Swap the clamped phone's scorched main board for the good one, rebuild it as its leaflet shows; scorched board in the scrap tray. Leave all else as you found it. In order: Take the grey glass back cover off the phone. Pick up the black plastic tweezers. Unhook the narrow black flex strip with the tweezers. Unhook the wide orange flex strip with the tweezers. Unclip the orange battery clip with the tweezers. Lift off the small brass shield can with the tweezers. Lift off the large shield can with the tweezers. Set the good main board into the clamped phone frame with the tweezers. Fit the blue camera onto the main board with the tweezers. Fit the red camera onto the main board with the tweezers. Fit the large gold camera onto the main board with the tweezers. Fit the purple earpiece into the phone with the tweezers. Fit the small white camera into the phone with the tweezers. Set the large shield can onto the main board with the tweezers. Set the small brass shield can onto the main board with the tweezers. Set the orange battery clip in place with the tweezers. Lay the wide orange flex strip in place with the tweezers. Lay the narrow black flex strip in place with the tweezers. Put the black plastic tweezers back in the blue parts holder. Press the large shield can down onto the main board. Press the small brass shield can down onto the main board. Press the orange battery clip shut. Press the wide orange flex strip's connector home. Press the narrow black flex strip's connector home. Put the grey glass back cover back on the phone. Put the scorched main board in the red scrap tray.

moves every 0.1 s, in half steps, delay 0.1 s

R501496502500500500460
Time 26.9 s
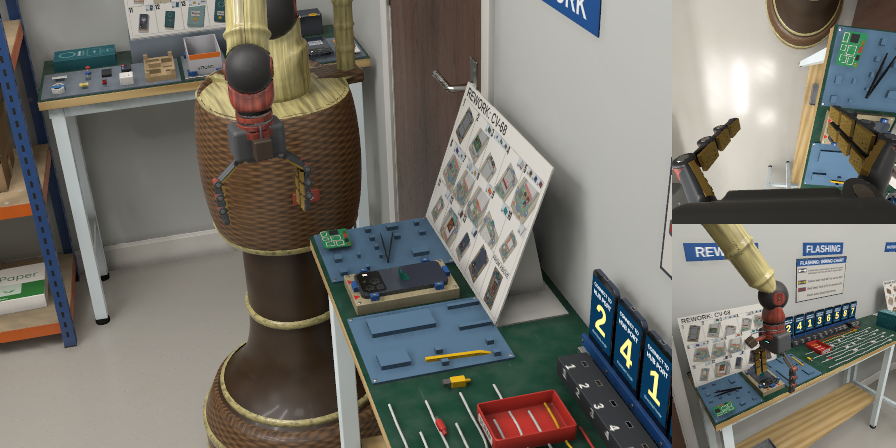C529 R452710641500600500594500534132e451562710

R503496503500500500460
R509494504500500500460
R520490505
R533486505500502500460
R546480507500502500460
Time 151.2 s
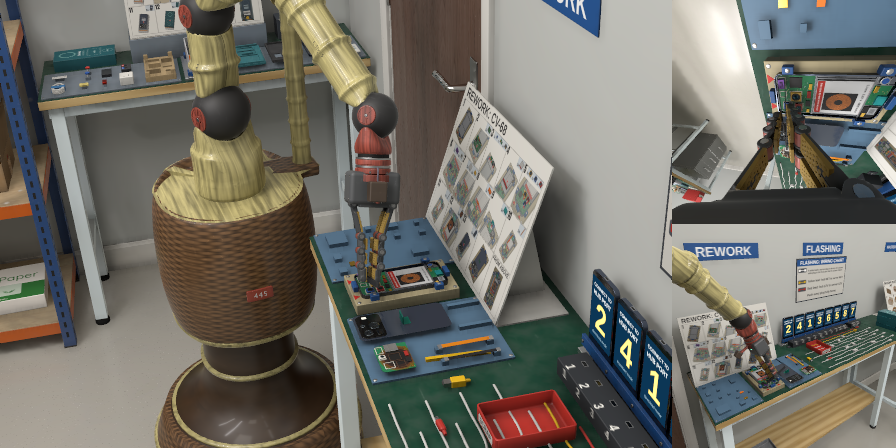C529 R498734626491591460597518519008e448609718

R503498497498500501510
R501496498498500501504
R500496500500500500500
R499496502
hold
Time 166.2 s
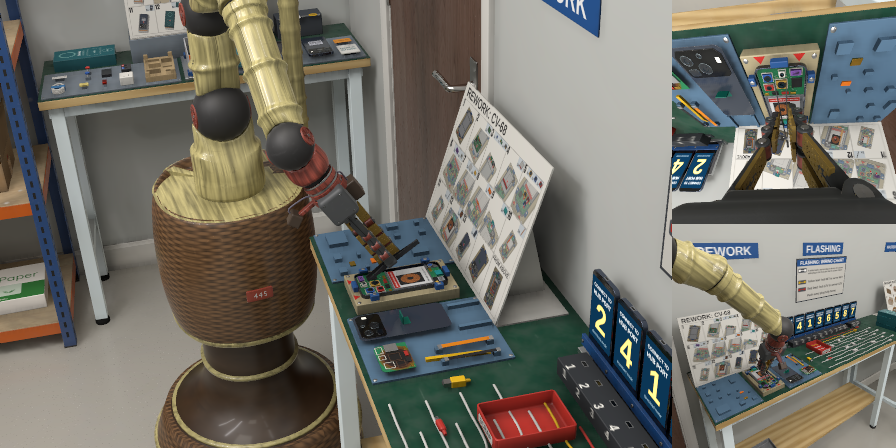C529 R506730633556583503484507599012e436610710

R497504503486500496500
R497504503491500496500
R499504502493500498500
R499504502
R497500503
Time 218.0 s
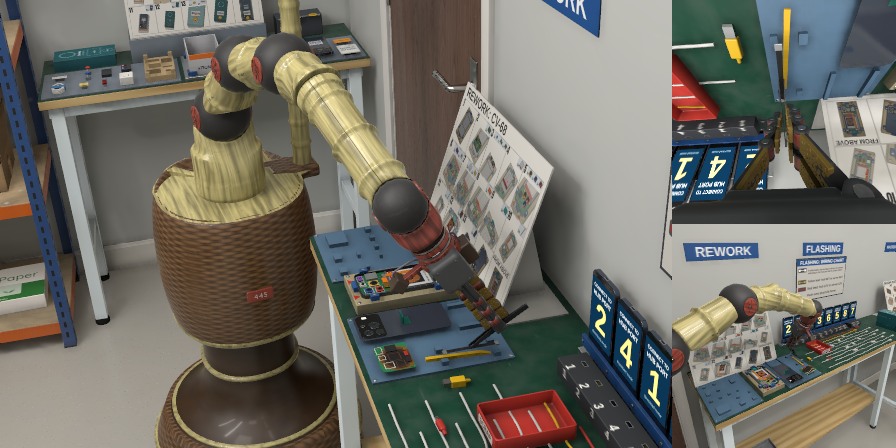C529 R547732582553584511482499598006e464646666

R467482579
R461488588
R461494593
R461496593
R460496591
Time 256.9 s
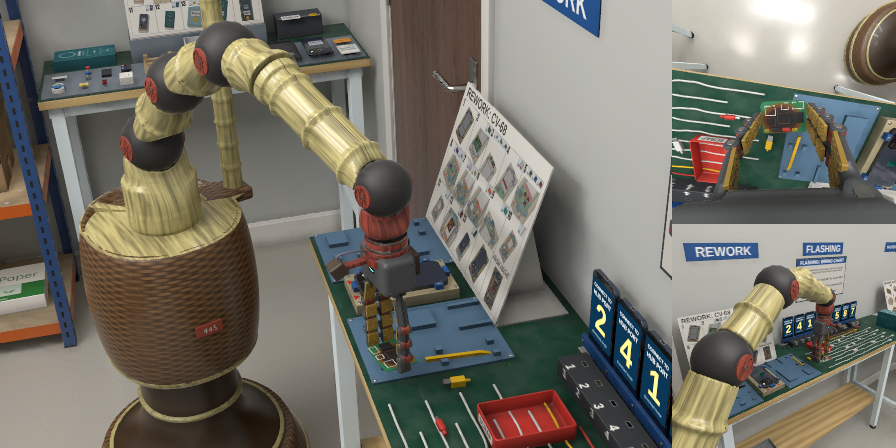C529 R505731562500600500459500591071e443634643

R497494505 B511473517
B506485510
B503494504
B504497502
B508495505
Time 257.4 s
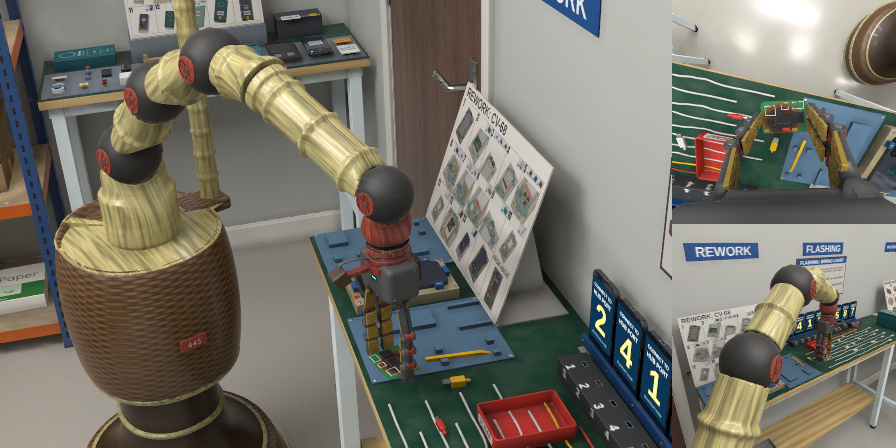C529 R506730558500600500454500589071e439634635

B513492509
B518488512
B522485515
B526483518
B530482520
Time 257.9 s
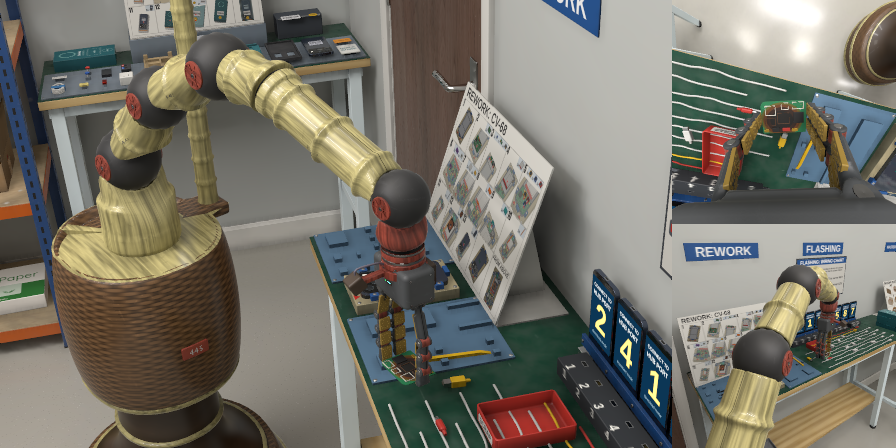C529 R512730553500600500451500587071e442634628

B533480522
B535478523
B536476524
B537476525
B538476526
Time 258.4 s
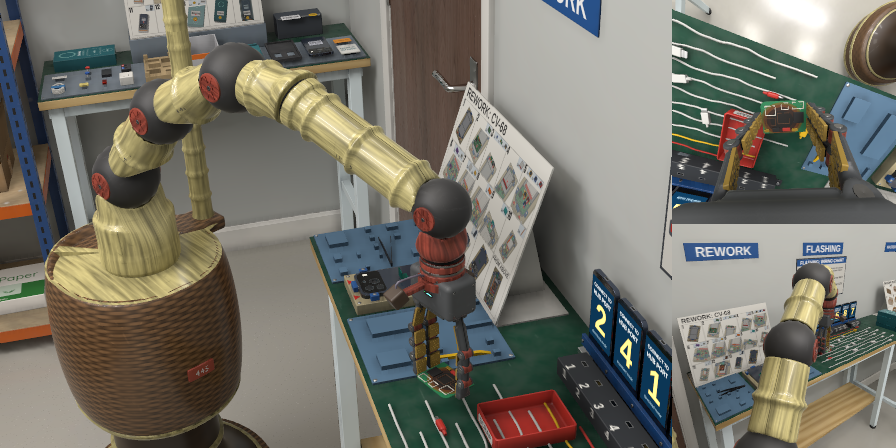C529 R526730544500600500444500583071e450634613

B538476526
B538476525
B536477523
B533479522
B530481521
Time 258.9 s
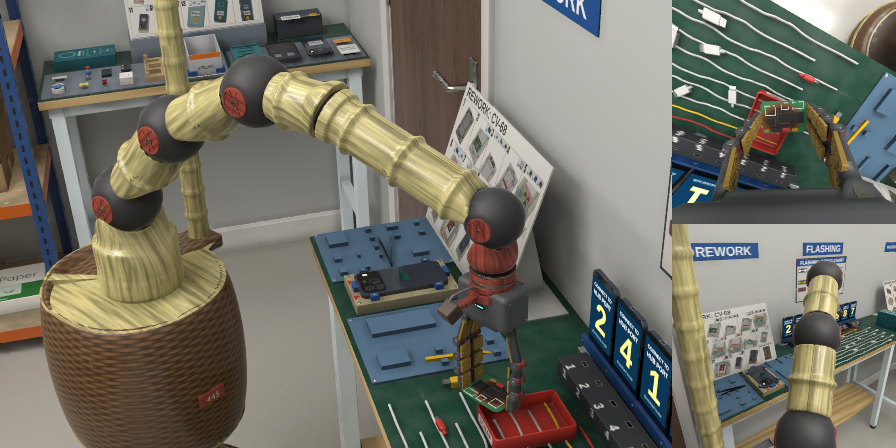C529 R542730535500600500436500577071e460634596

B528483519
B524485516
B520487513
B515490510
B510493507
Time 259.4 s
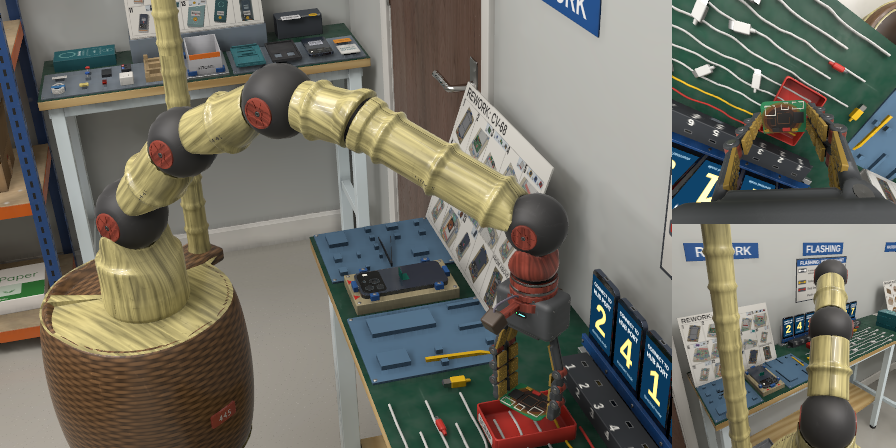C529 R555731530500600500431500573071e468634586

B505496504
hold
hold
hold
hold
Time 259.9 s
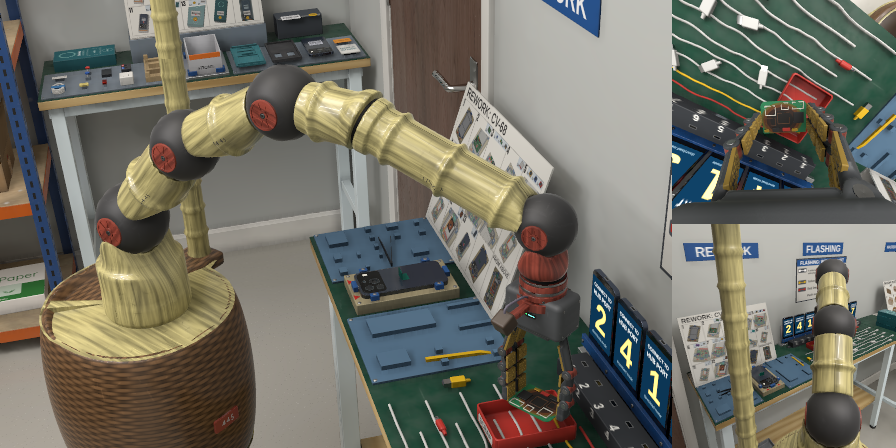C529 R557730529500600500430500572071e470634583

hold
hold
hold
R497496503500496500500
R495496504500490500500
R493496506500480500500
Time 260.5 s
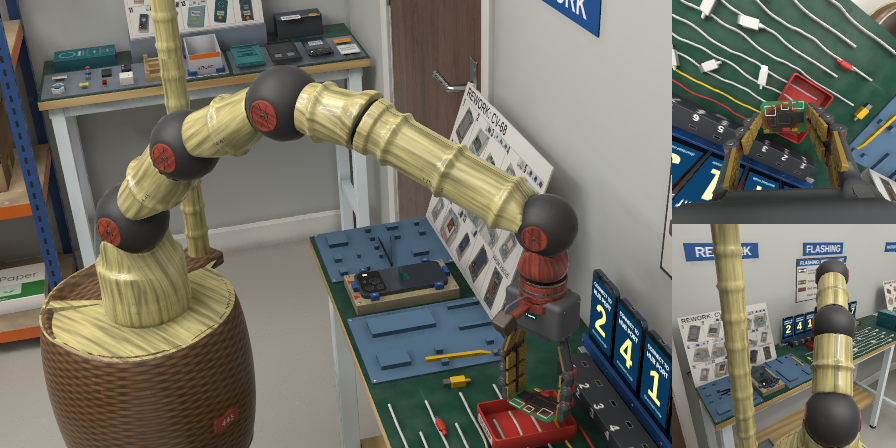C529 R557730529500600500429500571071e470634583

R491498511500470500500
R490500515499458498500
R489502518499448498500
R487508519500440500500
R490514515500434500500
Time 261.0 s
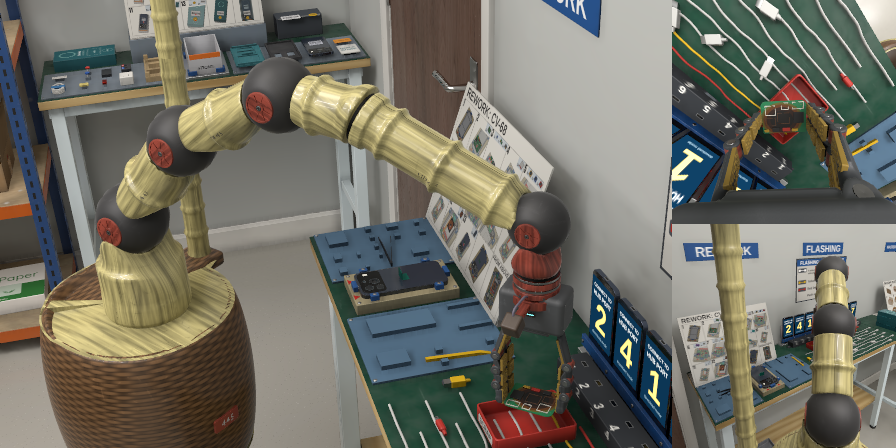C529 R555731533501600500410501544071e468631585

R491518511500432500500
R493522506500434500500
R495526504500448500500
R496530501500466500500
R496532501500482500500
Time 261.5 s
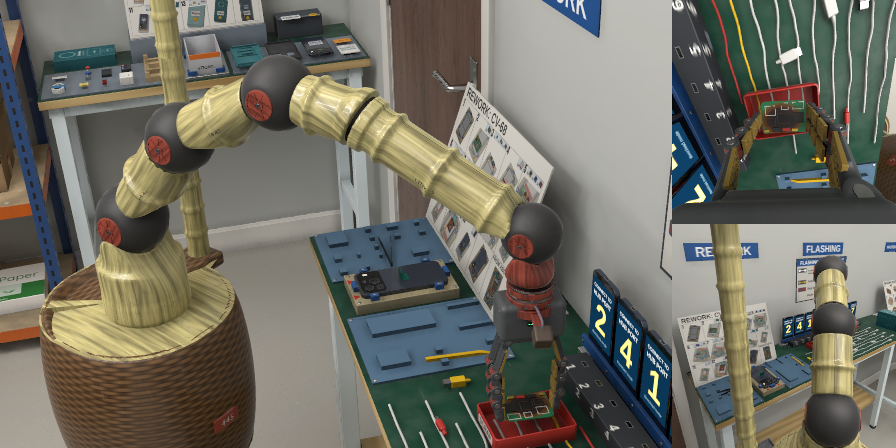C529 R554737535500600500401500487071e468631586

R496532501
R498520501
R498508499499500498507
hold
hold
